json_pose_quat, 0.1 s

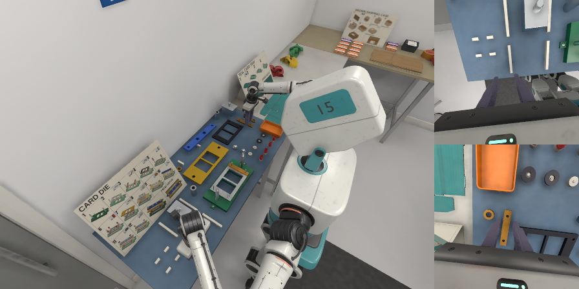R 488 -464 912, 0 0 -100, 7 100 0, 34. L 311 385 1001, 0 0 -100, -1 -100 0, 44. Base. Camera 126 569 1896, 33 -57 -75, -86 -51 2
{"right": {"position": [0.488, -0.464, 0.912], "rotation": [0.002, -0.034, -0.999, -0.001], "gripper": 0.034}, "left": {"position": [0.311, 0.385, 1.001], "rotation": [0.001, -1.000, 0.003, -0.002], "gripper": 0.044}, "base": [0.000, 0.000, 0.000]}

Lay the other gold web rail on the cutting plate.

{"right": {"position": [0.488, -0.465, 0.895], "rotation": [0.002, -0.032, -0.999, -0.001]}}
